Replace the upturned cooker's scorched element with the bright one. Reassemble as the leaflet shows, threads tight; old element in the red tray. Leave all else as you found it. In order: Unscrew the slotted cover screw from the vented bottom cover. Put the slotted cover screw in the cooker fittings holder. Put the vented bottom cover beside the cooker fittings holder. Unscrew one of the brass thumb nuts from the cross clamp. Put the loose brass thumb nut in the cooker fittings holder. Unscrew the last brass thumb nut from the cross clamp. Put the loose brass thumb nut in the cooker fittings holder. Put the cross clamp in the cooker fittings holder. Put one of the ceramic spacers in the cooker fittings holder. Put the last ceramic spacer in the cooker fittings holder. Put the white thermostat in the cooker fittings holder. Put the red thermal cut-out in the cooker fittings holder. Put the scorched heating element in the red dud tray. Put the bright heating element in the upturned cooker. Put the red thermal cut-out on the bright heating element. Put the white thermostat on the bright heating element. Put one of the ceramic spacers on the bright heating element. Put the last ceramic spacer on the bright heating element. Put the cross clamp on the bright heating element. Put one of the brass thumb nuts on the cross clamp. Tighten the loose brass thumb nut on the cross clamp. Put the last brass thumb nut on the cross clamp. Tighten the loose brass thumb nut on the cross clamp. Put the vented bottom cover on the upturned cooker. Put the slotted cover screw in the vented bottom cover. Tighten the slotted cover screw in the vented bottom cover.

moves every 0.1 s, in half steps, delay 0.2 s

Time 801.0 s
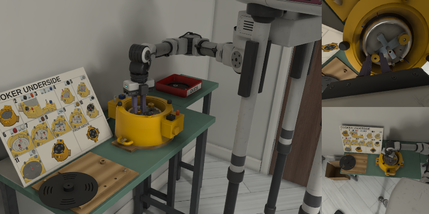C524 R482645557500600500593500536023e535594630

hold
hold
hold
hold
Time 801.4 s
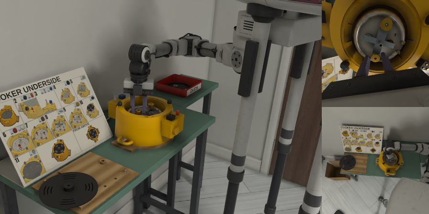C524 R482645557500600499600500492033e535595630

hold
hold
R500500500500452500500
R500500500501402502500
R500500500501378502500
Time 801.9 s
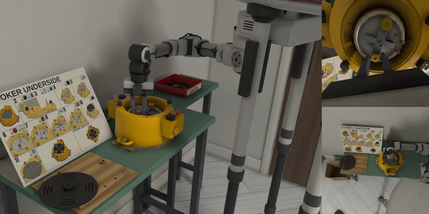C524 R483645557500600499600500496031e535595630

R501500502500376500500e500494500
R500500500500376500500
R500500500500376500500
R500500500500376500500
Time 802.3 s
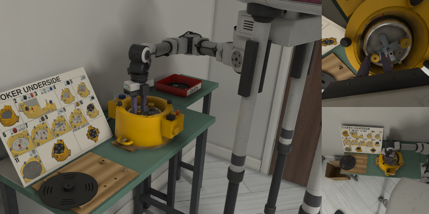C524 R483645557500600500559500581031e535593630

R500500500500378500500
R500500500500378500500e501498502
R500500500500376500500
R500500500500376500500
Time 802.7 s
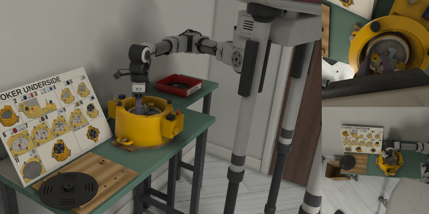C524 R483645557500600500475500597031e535591630

R500500500500376500500
R500500500499378498500
R500500500499378498500
R500500500498376501500
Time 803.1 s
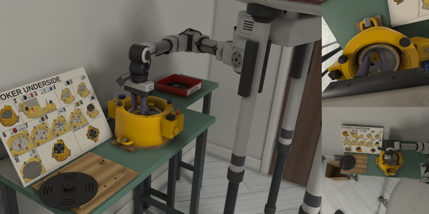C524 R483645557500600501414500550031e535589630

R500500500498376501500e504502503
R500498500500376500500
R500500500500376500500
R500500500500376500500
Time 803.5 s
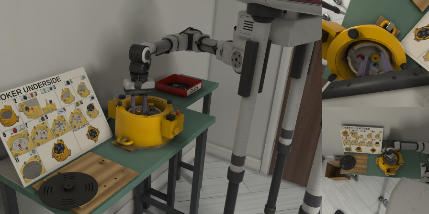C524 R483645557500600500411500454031e535588630

R500500500500378500500
R500500500500378500500
R500500500500376500500
R500500500500376500500
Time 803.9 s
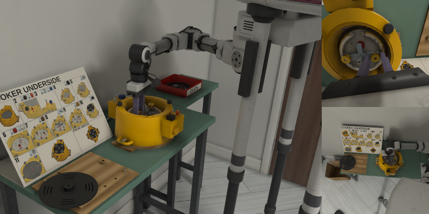C524 R483645557500600500479500402031e535587630

R500500500500386500469e500502500
R500500500500426500500
hold
hold
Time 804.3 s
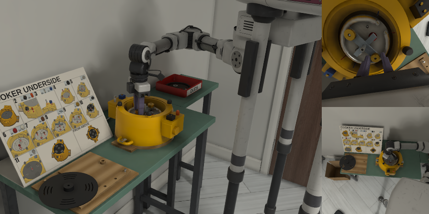C524 R483645557500600500552500415028e535586630

R500500500500500500500
hold
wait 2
R500500500500550500500
R500500500500600500500
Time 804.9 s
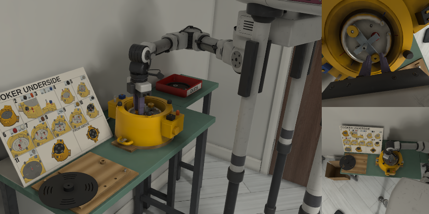C524 R483645557500600500554500416023e535586630

R500500500500622500500e500506500
R500500500500622500500
R500500500500624500500
R500500500500624500500e499508498
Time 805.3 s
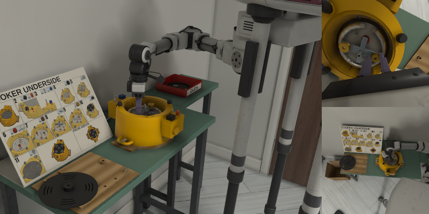C524 R483645557500600500479500402023e535587630

R500500500500624500500
R500500500500622500500
R501500502500622500500e499504498
R501500502500624500500
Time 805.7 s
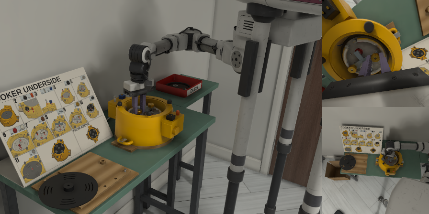C524 R483645557500600500416500446023e535588630

R501500502500624500500e503510501
R501500502500624500500
R501500502500624500500
R501500502500624500500
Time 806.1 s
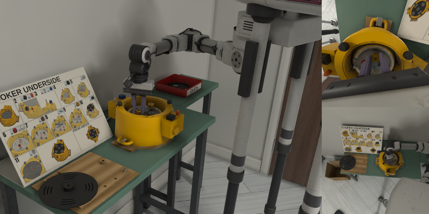C524 R482645557500600500405500531023e535589630

R501500502500624500500e499512498
R501500502500624500500
R501500502499624498500
R501500502499622498500e498506497
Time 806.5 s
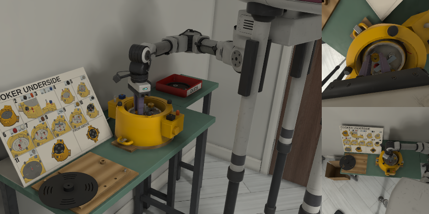C524 R482645557499600500476500597023e535591630

R501500502499622498500
R500500500500624500500e499510498
R500500500500624500500
R500500500500624500500e498512497
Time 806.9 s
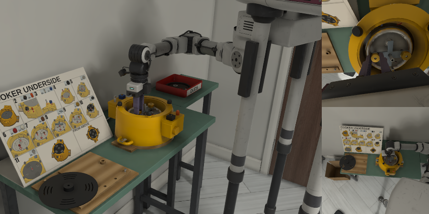C524 R482645557500600500551500586023e535592630

R500500500500624500500
R500500500500616500510
R500500500500574500508e499508498
hold
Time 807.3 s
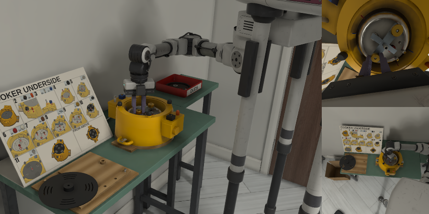C524 R482645557500600500600500505023e535594630

hold
R500500500500500500500
hold
hold
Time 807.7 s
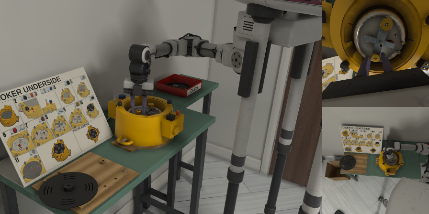C524 R482645557500600500600500492031e535595630

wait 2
R500500500500450500500
R500500500500400500500
R500500500500378500500
R500500500500378500500
R500500500500378500500
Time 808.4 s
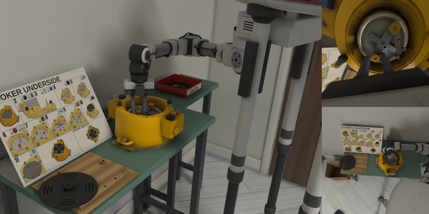C524 R482645557500600500593500537031e535593630

R500500500500376500500e500496500
R500500500500376500500
R500500500500376500500
R500500500500378500500
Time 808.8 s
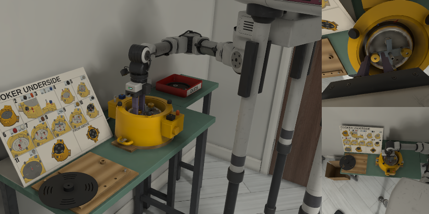C524 R483645557500600500529500596031e535592630

R500500500500378500500
R500500500500376500500
R500500500500376500500e500500500
R500500500500376500500
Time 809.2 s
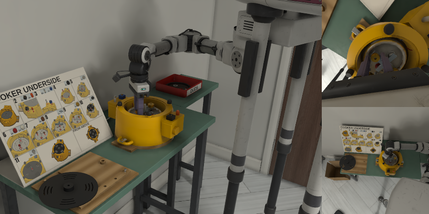C524 R482646557500600500444500583031e535589630

R500500500499376498500
R500498500499376498500
R500500500498378501500
R500500500498378501500
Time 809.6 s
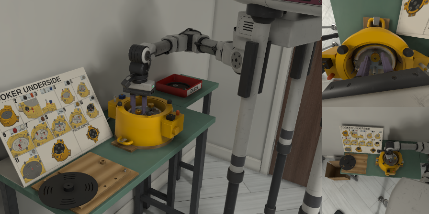C524 R482646557500600500400500508031e535588630

R501500502500376500500
R500500500500376500500
R500500500500376500500
R500500500500378500500
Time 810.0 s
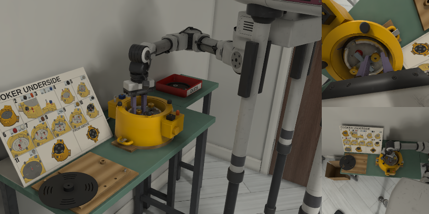C524 R483645557500600500431500428031e535587630

R500500500500378500500
R500500500500376500500e500500500
R500500500500384500469
R500500500500426500500
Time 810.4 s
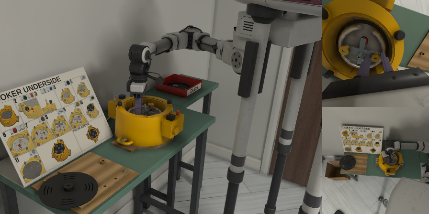C524 R482645557500600500513500401031e535586630

R500500500500472500500
hold
R500500500500500500500
hold
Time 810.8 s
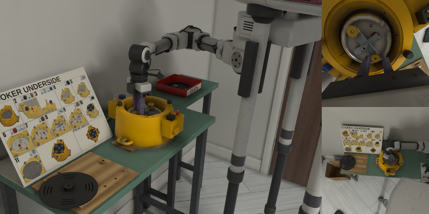C524 R482645557500600500554500416031e535586630

hold
hold
R500500500500550500500
R500500500500600500500e499508498
R500500500500622500500
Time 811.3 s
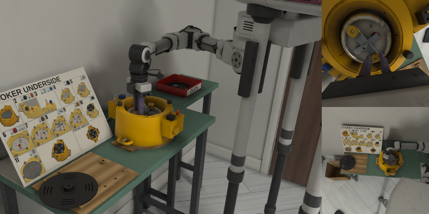C524 R483645557500600500552500414023e535586630

R500500500500622500500
R500500500500622500500
R500500500500624500500e500506500
R500500500500624500500
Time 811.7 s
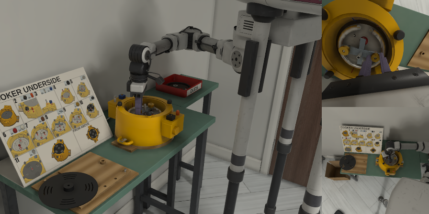C524 R483645557500600500468500405023e535587630

R500500500500624500500e499512498
R500500500500624500500
R500500500500624500500
R500500500500622500500
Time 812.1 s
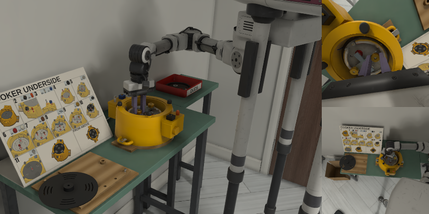C524 R483645557500600500410500455023e535588630

R501500502500622500500e499506498
R501500502500624500500
R500500500499624498500
R500500500499624498500e499510498
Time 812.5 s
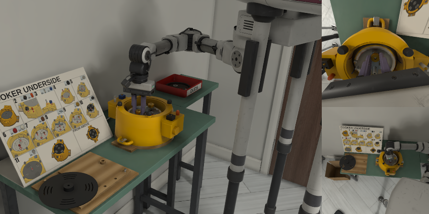C524 R482646557500600500414500551023e535590630

R500500500500624500500
R500500500500624500500e499512498
R500500500500624500500
R500500500500624500500
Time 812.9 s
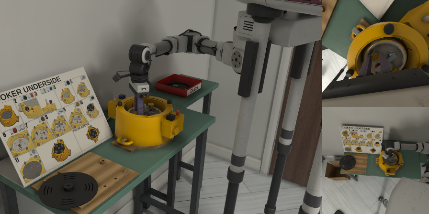C524 R482646557500600500487500599023e535591630

R500500500500622500500e503514501
R500500500500622500500
R500500500500624500500
R500500500500624500500
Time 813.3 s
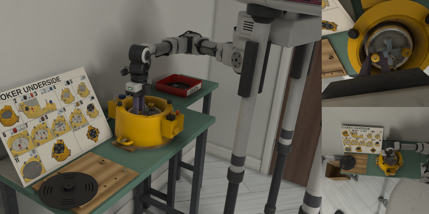C524 R482646557500600500568500573023e535594630

R500500500500616500510e499512498
R500500500500574500508
R500500500500528500500
hold
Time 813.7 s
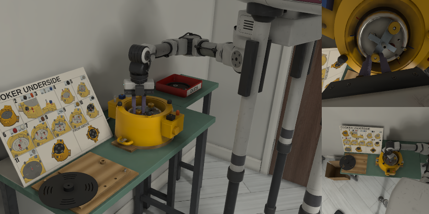C524 R483646557500600500600500498023e535595630

hold
hold
hold
hold
R500500500500452500500
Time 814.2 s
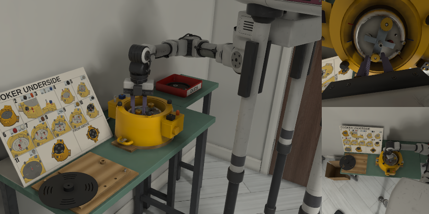C524 R482646557500600500600500493031e535595630

R500500500500402500500
R500500500500378500500
R500500500500376500500
R500500500500376500500
